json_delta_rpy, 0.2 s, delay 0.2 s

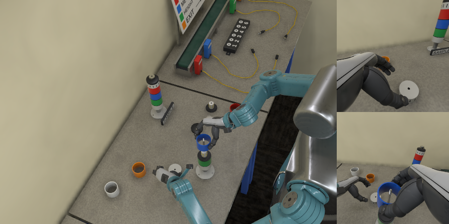R 455 8 245, 20 50 -84, 93 -37 0, 52, tips 16 10 124, 22 77 125, 4 77 125. L 568 111 83, 8 -61 -79, -99 -12 0, 70, tips 15 -4 124, 21 -89 125, 4 -90 125. Base. Camera 85 775 1554, 34 -51 -79, -89 -44 -10

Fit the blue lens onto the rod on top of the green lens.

{"right": {"position": {"x": -0.1, "y": 0.2, "z": -21.7}, "grip": 0.39}}
